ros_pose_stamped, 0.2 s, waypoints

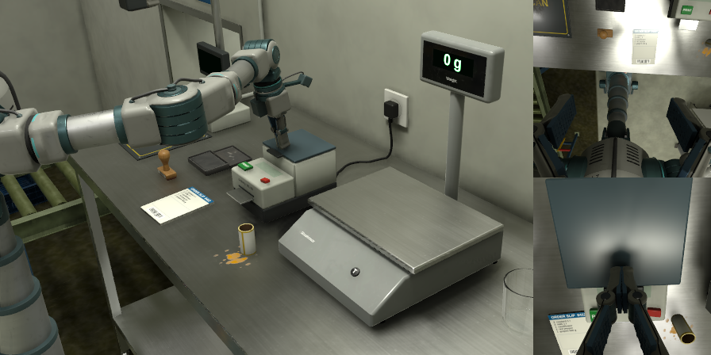R 640 -255 153, 18 -1 -98, -3 -100 0, 0. L 453 -13 474, 0 0 -100, 0 -100 0, 96. Camera -101 -1403 783, 46 76 -47, 83 -55 -8
right_pose: {position: {x: 0.6398, y: -0.2551, z: 0.1532}, orientation: {x: 0.996, y: -0.013, z: 0.088, w: 0.003}}
right_gripper: {position: 0.0000}
left_pose: {position: {x: 0.4531, y: -0.0132, z: 0.4738}, orientation: {x: -1.000, y: -0.001, z: 0.001, w: 0.000}}
left_gripper: {position: 0.0960}

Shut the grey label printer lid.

right_pose: {position: {x: 0.6398, y: -0.2550, z: 0.1732}, orientation: {x: 0.996, y: -0.013, z: 0.088, w: 0.003}}
right_gripper: {position: 0.0350}
left_pose: {position: {x: 0.4531, y: -0.0131, z: 0.4740}, orientation: {x: -1.000, y: -0.001, z: 0.000, w: 0.000}}
